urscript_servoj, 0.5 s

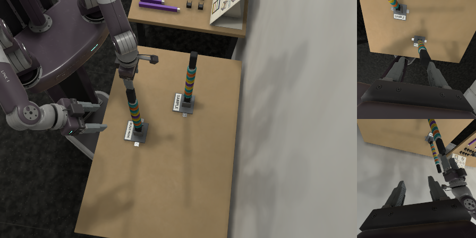R joints 21 11 -2 112 -128 -64 71, 452 -171 666, 33 63 -71, -88 47 0, 60. L joints -24 5 26 105 0 45 -128, 371 50 515, 0 0 -100, 46 -89 0, 60. Torso joints 906. Base. Camera 845 -329 1568, -21 32 -93, 78 63 4
servoj([0.3623, 0.1876, -0.0268, 1.9589, -2.2418, -1.1097, 1.2399]) # right
rq_move(94) # right
servoj([-0.4187, 0.0807, 0.4522, 1.8274, -0.0039, 0.7790, -2.2388]) # left
rq_move(92) # left
set_torso([0.906])
set_base([0.000, 0.000, 0.0000])

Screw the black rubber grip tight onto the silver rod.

servoj([0.3619, 0.1903, -0.0239, 1.9606, -2.2392, -1.1042, 1.2342]) # right
servoj([-0.1950, -0.0924, 0.4925, 2.0274, -0.0038, 0.7209, -2.2868]) # left
set_torso([0.909])
set_base([0.000, 0.000, -0.0003])
